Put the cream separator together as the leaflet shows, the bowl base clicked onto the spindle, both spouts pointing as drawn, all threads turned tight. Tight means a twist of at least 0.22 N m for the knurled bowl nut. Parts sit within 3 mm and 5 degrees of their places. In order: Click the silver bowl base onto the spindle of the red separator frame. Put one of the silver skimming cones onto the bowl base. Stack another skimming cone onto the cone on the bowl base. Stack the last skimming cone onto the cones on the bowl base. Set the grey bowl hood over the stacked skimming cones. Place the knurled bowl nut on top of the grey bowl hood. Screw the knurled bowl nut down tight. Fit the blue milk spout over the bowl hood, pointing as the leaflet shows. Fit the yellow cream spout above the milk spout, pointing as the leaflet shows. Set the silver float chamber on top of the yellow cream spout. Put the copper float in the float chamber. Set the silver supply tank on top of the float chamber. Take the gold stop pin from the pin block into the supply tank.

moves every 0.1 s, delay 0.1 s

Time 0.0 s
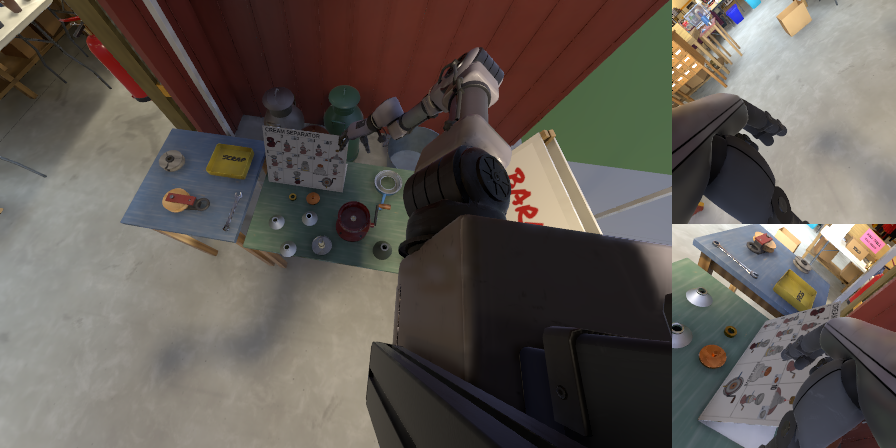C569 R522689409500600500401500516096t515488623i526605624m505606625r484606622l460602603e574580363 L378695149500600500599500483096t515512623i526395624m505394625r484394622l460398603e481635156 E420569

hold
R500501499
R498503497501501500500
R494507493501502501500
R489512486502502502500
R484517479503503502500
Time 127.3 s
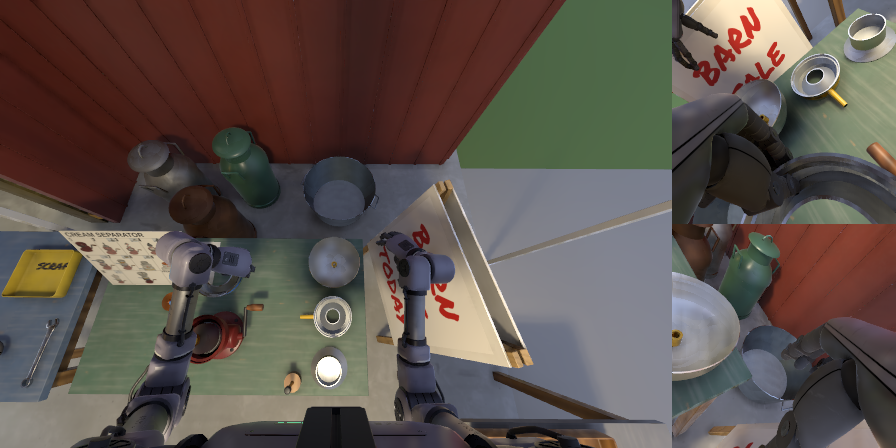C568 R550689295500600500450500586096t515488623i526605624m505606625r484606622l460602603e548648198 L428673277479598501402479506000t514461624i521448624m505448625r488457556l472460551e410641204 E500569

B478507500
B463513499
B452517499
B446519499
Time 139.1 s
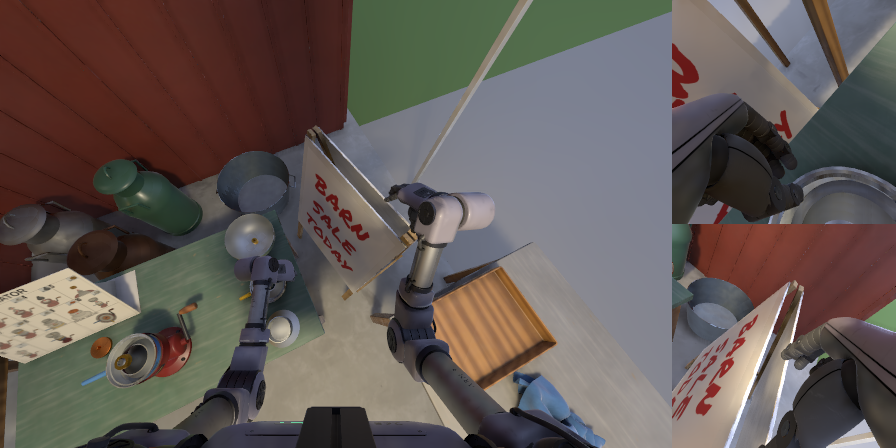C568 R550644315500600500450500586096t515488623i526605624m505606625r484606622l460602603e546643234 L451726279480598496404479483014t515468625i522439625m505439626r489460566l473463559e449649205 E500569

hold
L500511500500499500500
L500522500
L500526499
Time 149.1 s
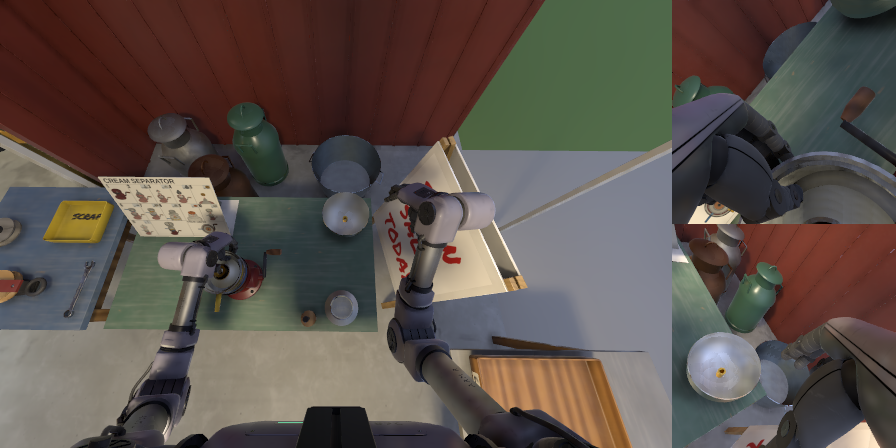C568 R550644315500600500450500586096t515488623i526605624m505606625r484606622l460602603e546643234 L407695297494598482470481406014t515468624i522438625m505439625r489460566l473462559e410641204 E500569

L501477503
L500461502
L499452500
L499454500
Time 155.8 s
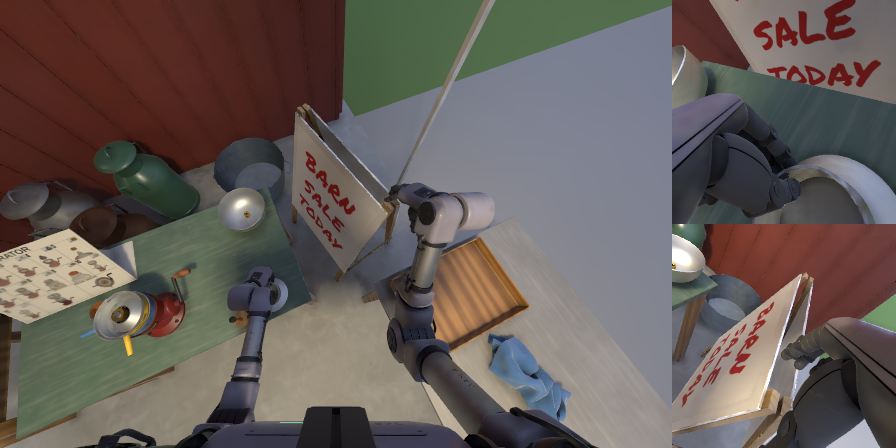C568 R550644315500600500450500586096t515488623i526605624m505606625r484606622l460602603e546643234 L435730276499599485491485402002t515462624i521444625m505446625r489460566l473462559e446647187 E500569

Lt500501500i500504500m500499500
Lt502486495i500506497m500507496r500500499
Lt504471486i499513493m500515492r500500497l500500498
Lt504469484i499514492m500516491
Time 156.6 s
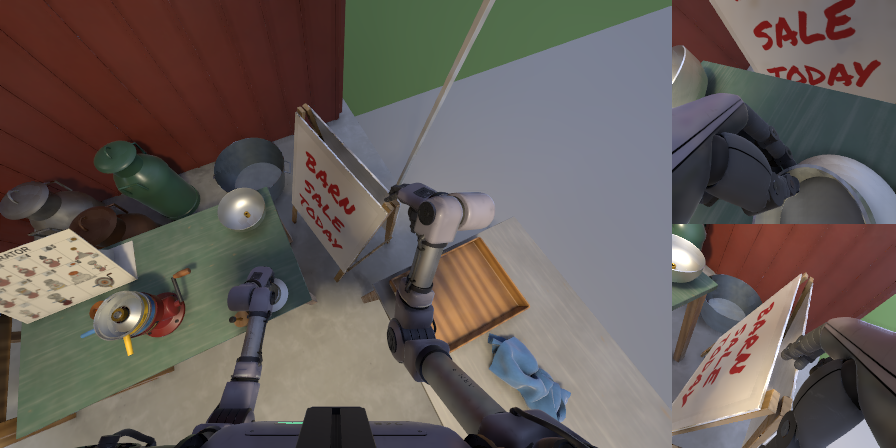C568 R550644315500600500450500586096t515488623i526605624m505606625r484606622l460602603e546643234 L435731276499599485491485402000t515459623i521447624m505448625r489460562l473462556e446647187 E500569

L500498500t504471485i499515493m500515492r500500497l500500498
L500491500t504470484l500499498
L501481501t505469484m500515491r500499497l500499498
L503466505500504500500t505468483i499516493l500499498
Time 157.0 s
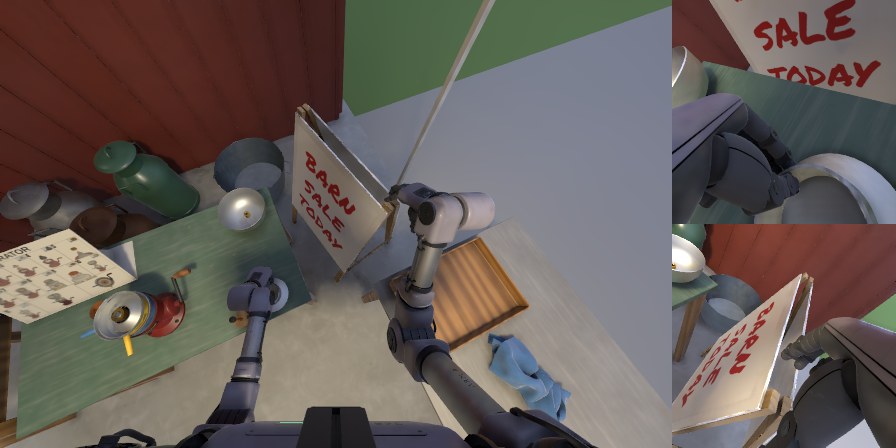C568 R550644315500600500450500586096t515488623i526605624m505606625r484606622l460602603e546643234 L435729276499599485491485402000t515460624i521447625m505448625r489460559l473462554e446647187 E500569

L506453509499508500500t505467481i499517492m500517490l500499498
L508446512499510500500t506464479i498519491m500518489r500499499
L508444513499511500500r500498499l500499499
L508446512500511500500
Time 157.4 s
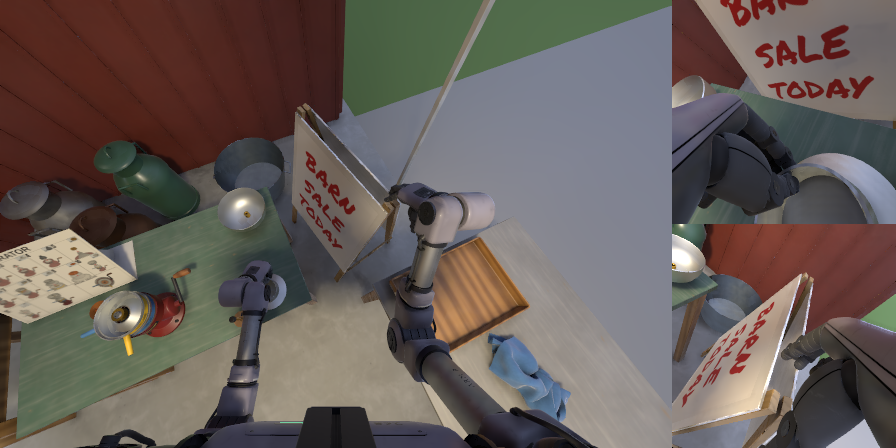C568 R550644315500600500450500586096t515488623i526605624m505606625r484606622l460602603e546643234 L437712279497599485483484403000t515459623i521447625m505448625r488459557l472461551e446646185 E500569

L508444512500511500500
L509445512499510499500
L509446513499510499500
L508446512499510500500
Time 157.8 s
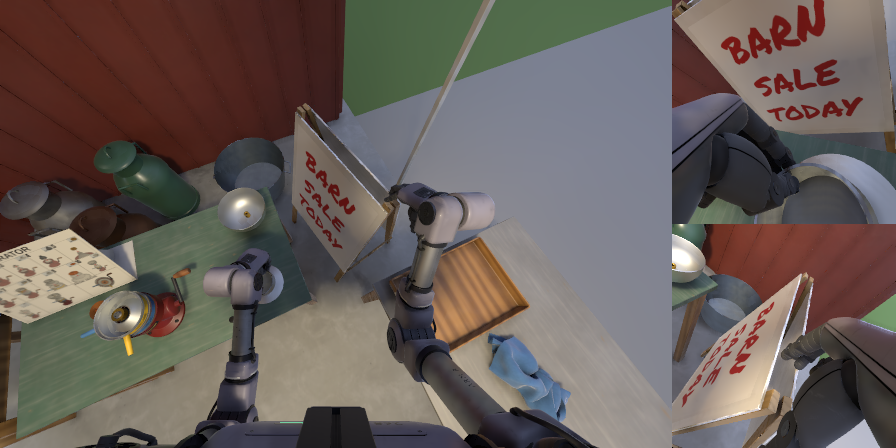C568 R550644315500600500450500586096t515488623i526605624m505606625r484606622l460602603e546643234 L441690284495599486468485406000t515459623i521447625m505448625r488457556l472460551e447647190 E500569

L507450511499510500500
L505466507499507500500
hold
hold
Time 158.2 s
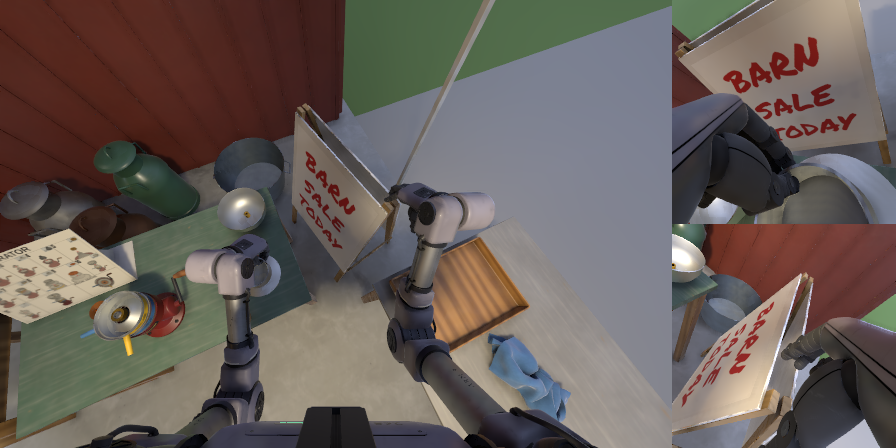C568 R550644315500600500450500586096t515488623i526605624m505606625r484606622l460602603e546643234 L443671288493599487457485411000t515459623i521447625m505448625r488457556l472460551e449649201 E500569

hold
hold
L500499501
L500499501
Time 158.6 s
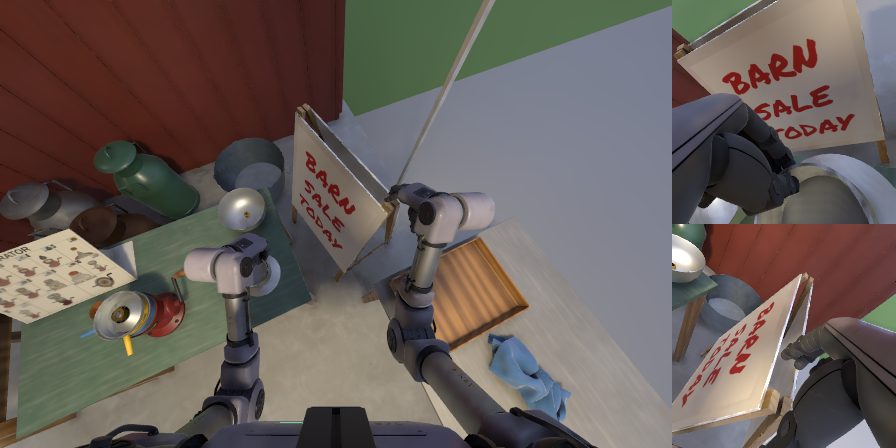C568 R550644315500600500450500586096t515488623i526605624m505606625r484606622l460602603e546643234 L444671288493599486457484411000t515459623i521447625m505448625r488457556l472460551e449649201 E500569

L500499502
hold
hold
hold
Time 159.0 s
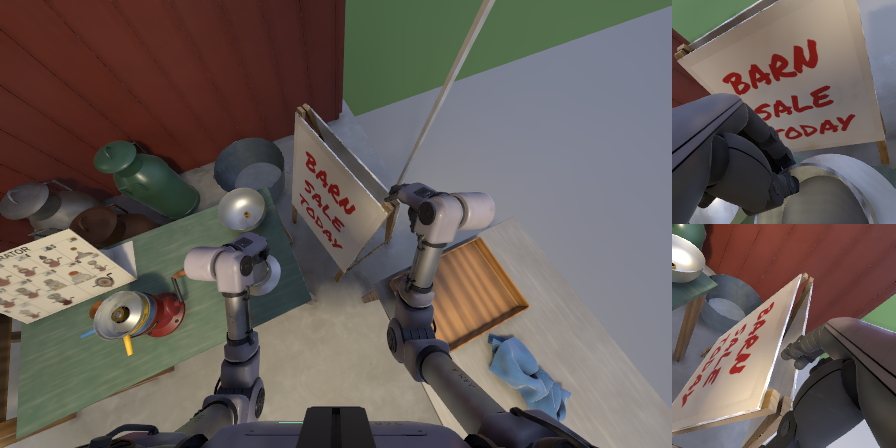C568 R550644315500600500450500586096t515488623i526605624m505606625r484606622l460602603e546643234 L444671288493599486456484411000t515459623i521447625m505448625r488457556l472460551e449649202 E500569

B500501501
B501506504
B503515511
B506527520
B508538529
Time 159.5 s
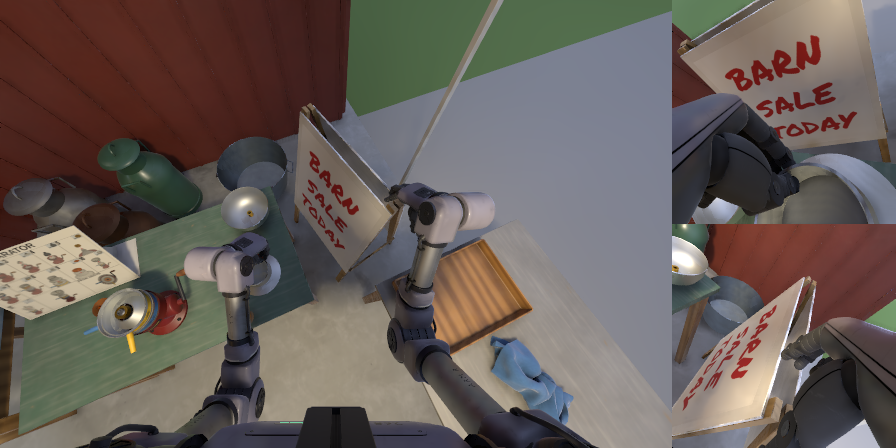C568 R550644315500600500450500586096t515488623i526605624m505606625r484606622l460602603e548643234 L444671288493599486457484411000t515459623i521447625m505448625r488457556l472460551e450649202 E500569

B509548536
B510556543
B511562547
B512567550
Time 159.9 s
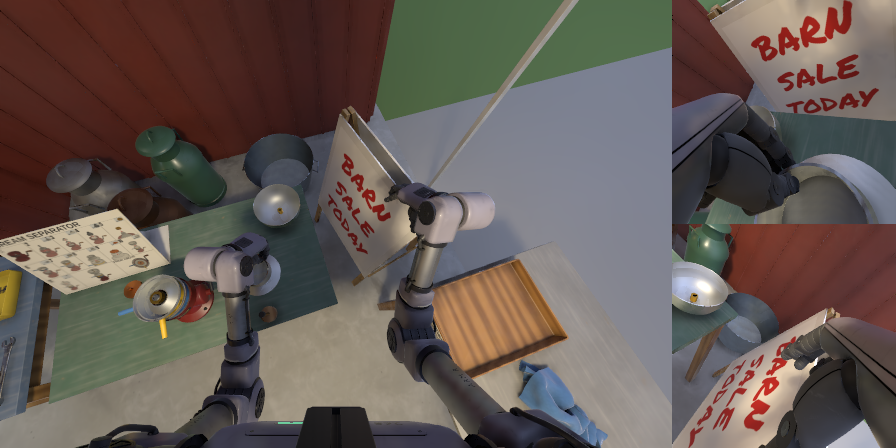C568 R550644315500600500450500586096t515488623i526605624m505606625r484606622l460602603e550643233 L444671288493599486457484411000t515459623i521447625m505448625r488457556l472460551e452649202 E500569

B512570552
B511568551
B511566550
B511564549
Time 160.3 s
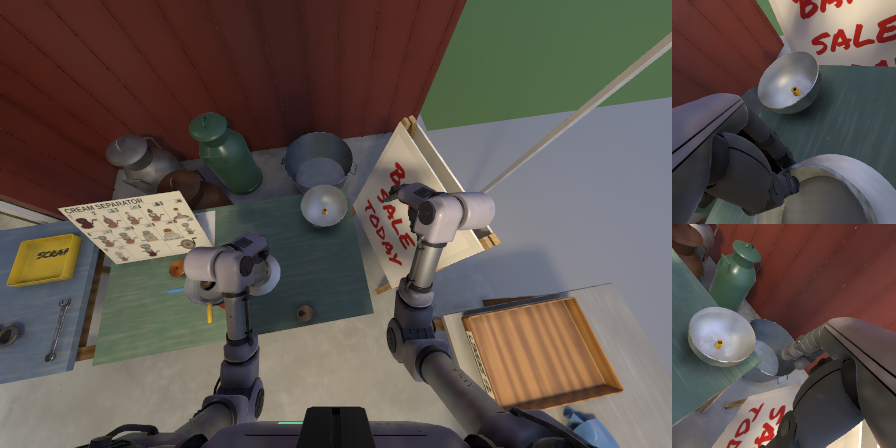C568 R550644315500600500450500586096t515488623i526605624m505606625r484606622l460602603e550643233 L444671288493599486456485411000t515459623i521447625m505448625r488457556l472460551e452649202 E500569

B510558544
B509551539
B508542532
B506532524
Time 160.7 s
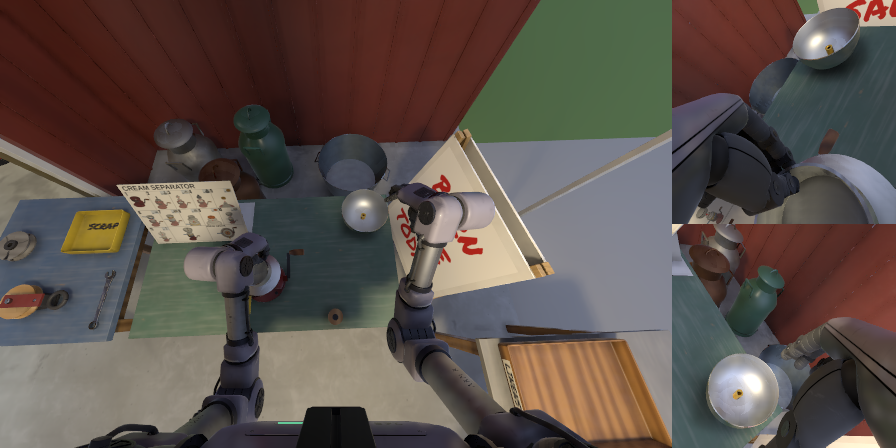C568 R550644315500600500450500586096t515488623i526605624m505606625r484606622l460602603e549643233 L444671288493599486456484411000t515459623i521447625m505448625r488457556l472460551e451649202 E500569

B504520515
hold
hold
hold
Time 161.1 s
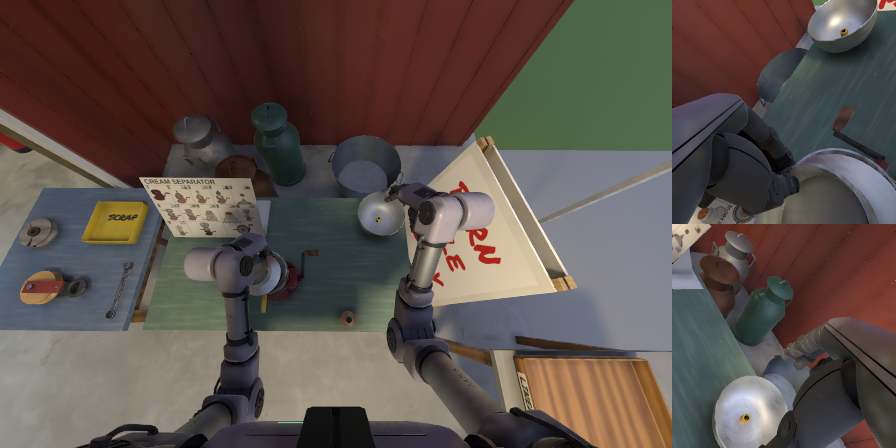C568 R549644315500600500450500586096t515488623i526605624m505606625r484606622l460602603e546643234 L443671288493599486456484411000t515459623i521447625m505448625r488457556l472460551e449649202 E500569

hold
hold
hold
hold
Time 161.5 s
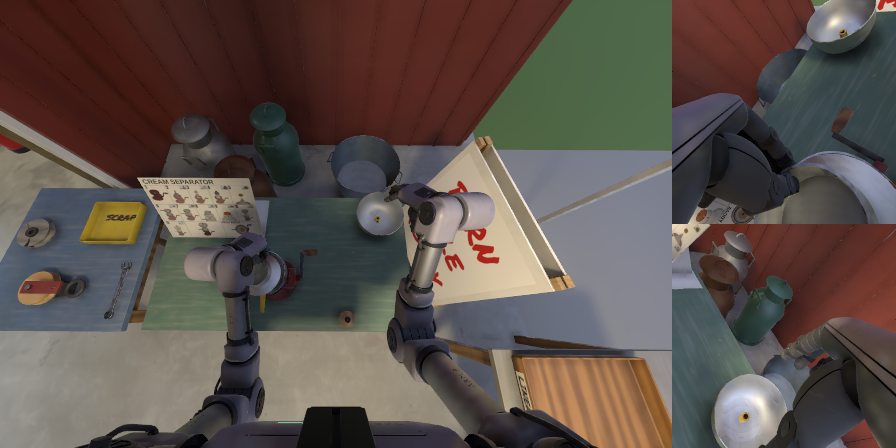C568 R550644315500600500450500586096t515488623i526605624m505606625r484606622l460602603e546643234 L444671288493599486456484411000t515459623i521447625m505448625r488457556l472460551e449649202 E500569

L503510504500504500500
L506518507500507500500
L505515505
L502505502500502500500
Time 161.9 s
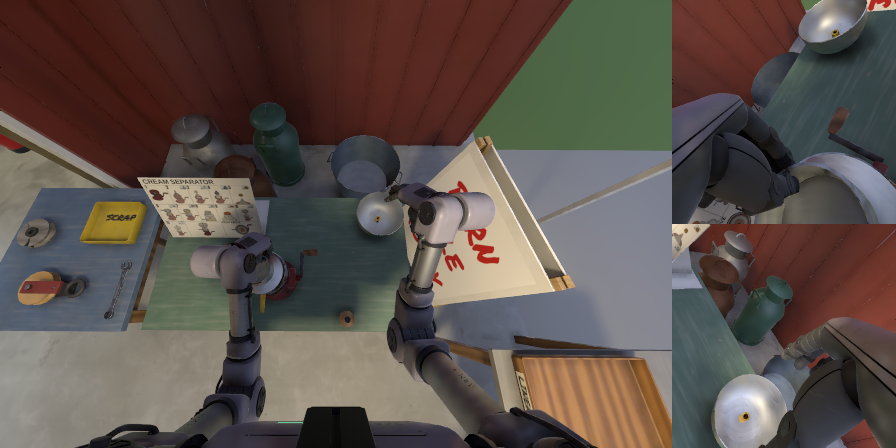C568 R550644315500600500450500586096t515488623i526605624m505606625r484606622l460602603e546643234 L445676290492599486451484414000t515459623i521447625m505448625r488457556l472460551e449649202 E500569

hold
hold
hold
hold
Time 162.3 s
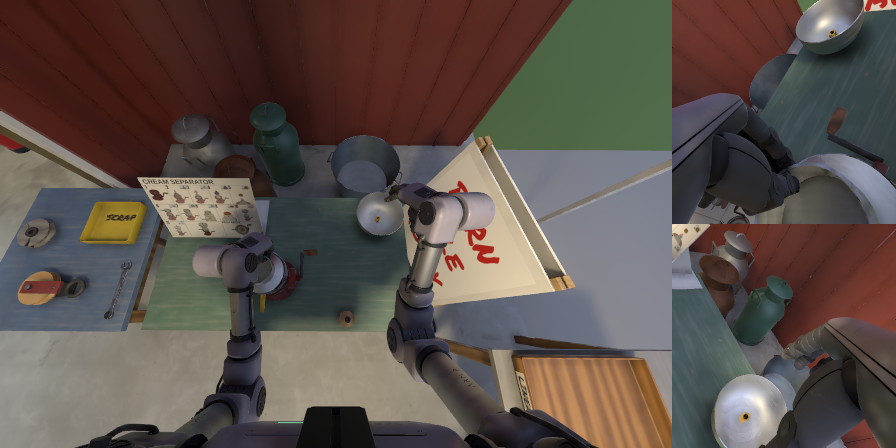C568 R550644315500600500450500586096t515488623i526605624m505606625r484606622l460602603e546643234 L445676290492599487450485414000t515459623i521447625m505448625r488457556l472460551e449649202 E500569

hold
L500500499
hold
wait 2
L499502502500500500500
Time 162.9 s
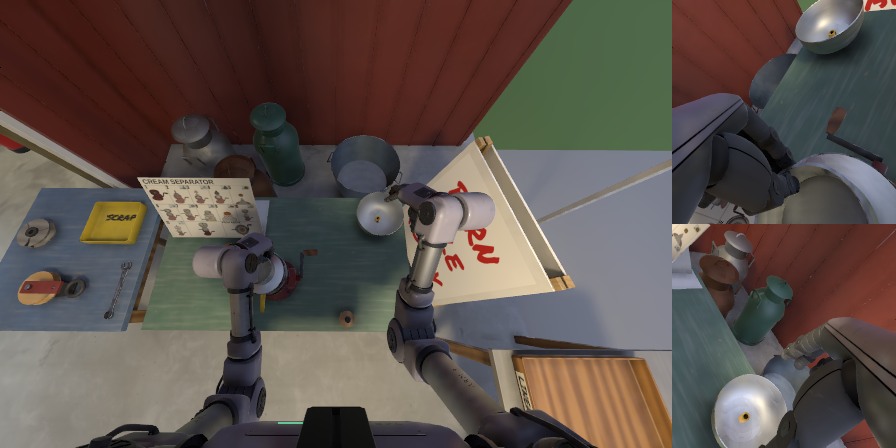C568 R550644315500600500450500586096t515488623i526605624m505606625r484606622l460602603e546643234 L445676290492599487451485414000t515459623i521447625m505448625r488457556l472460551e449649202 E500569

L497506503501500500500
L497509502
L499510501t505465480i498520490
L500507500
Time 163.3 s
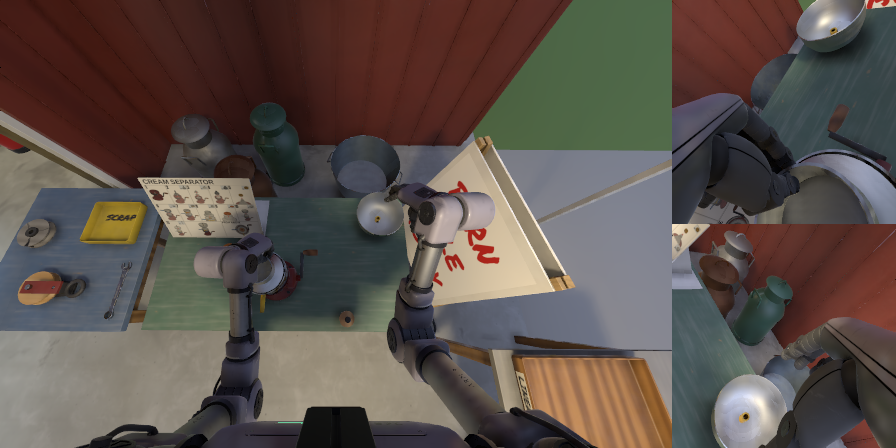C568 R550644315500600500450500586096t515488623i526605624m505606625r484606622l460602603e546643234 L445679291492599488451486414000t515459623i521447625m505448625r488457556l472460551e448649201 E500569

hold
L500500500500500500500
hold
L500500500t503472486i499515493m500514492
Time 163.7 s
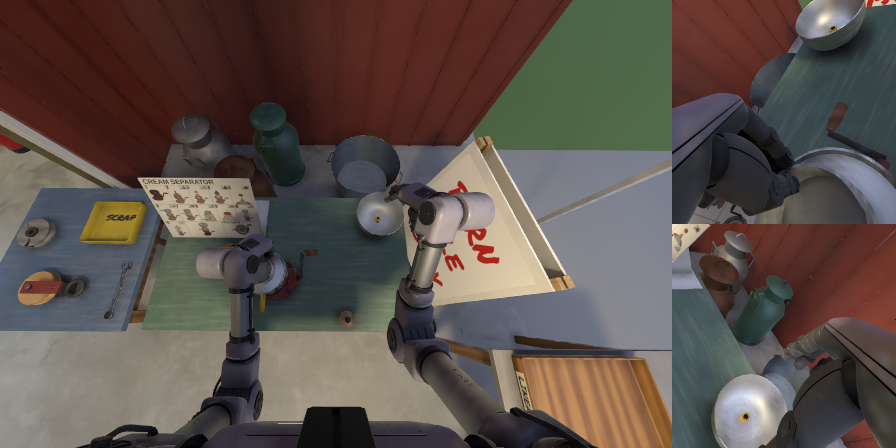C568 R550644315500600500450500586096t515488623i526605624m505606625r484606622l460602603e546643234 L445681291493599488451486414000t515459623i521447625m505449625r488457556l472460551e448649201 E500569

Lt501490497i500505498m500505498
Lt500501500i500499500m500499500
hold
Li500499500m500499500
Lt500500499i500499500m500499500
Lt500502500i500497500m500497500
Lt500506500i501493500m500492500r500501503l500501502
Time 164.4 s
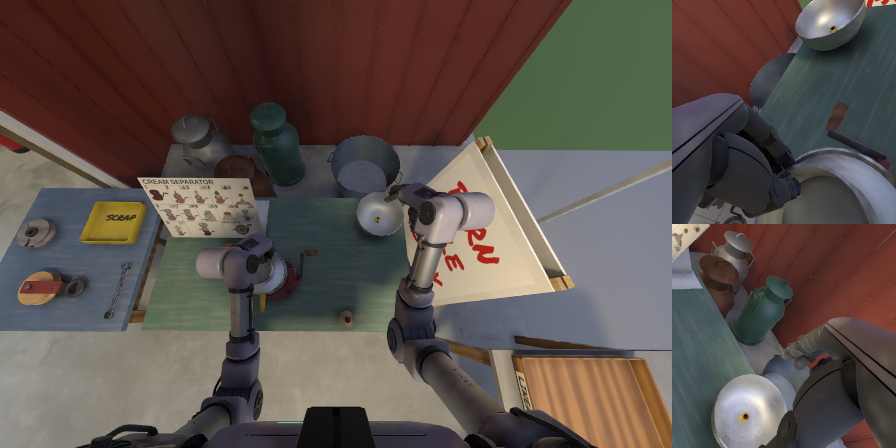C568 R550644315500600500450500586096t515488623i526605624m505606625r484606622l460602603e546643234 L445681291493599488451486414001t515462624i521445625m505446625r488457556l472460551e448649201 E500569

Lt500507501m500492500r500501505l500502505
Lt500504500i500496500m500495500r500501505l501502506
Lt500501500r500501505l500501505
Lr500501505l500500504
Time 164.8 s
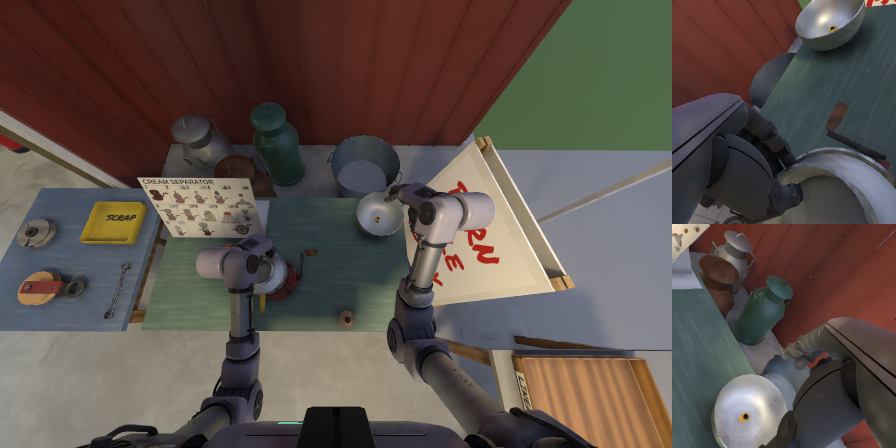C568 R550644315500600500450500586096t515488623i526605624m505606625r484606622l460602603e546643234 L445681291493599488451486414014t515468624i522438625m505439625r488458560l473462555e448649201 E500569

Lr500501504
Lr500501503
hold
L500497500
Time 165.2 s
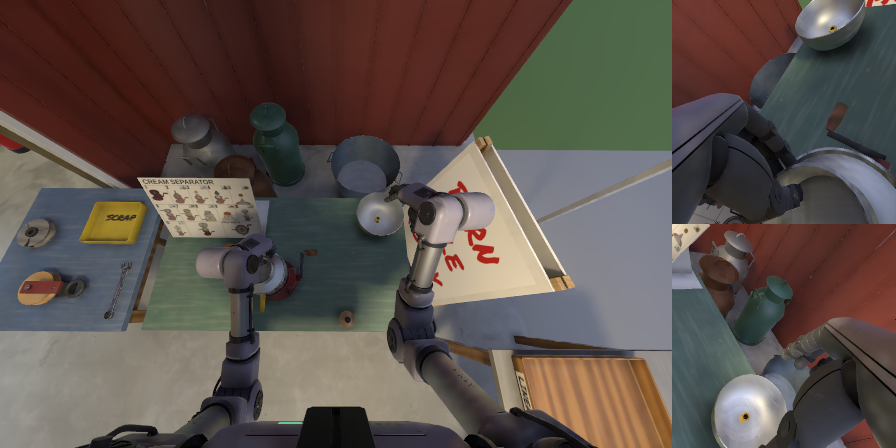C568 R550644315500600500450500586096t515488623i526605624m505606625r484606622l460602603e546643234 L445681291493599488451486414014t515468624i522438625m505439625r489460565l473462559e448649201 E500569

L500482500
L498466501t500503500i500498500m500497500
L487464505501497499500t500505500i500495500m500495500
L473473509501494499500
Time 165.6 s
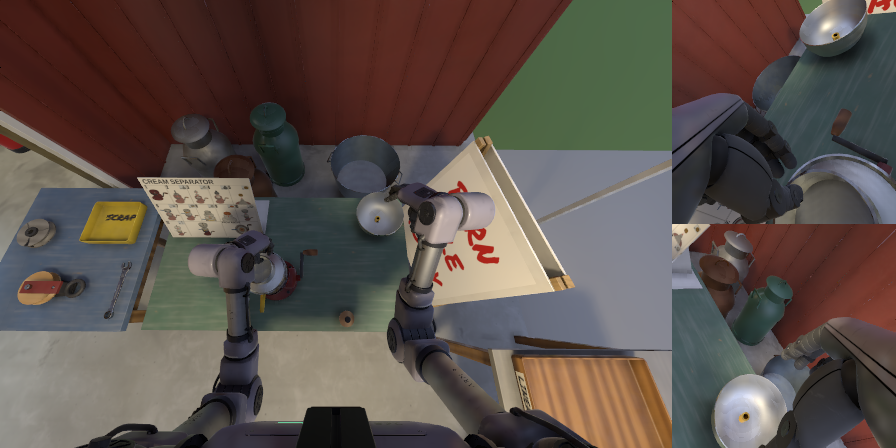C568 R550644315500600500450500586096t515488623i526605624m505606625r484606622l460602603e546643234 L444672291493599488451486414016t515469624i522437625m505437625r489460566l473462559e448649203 E500569

L459484513501492499500
L453494516502492499500
L451504516502491499500
L454513514502492499500
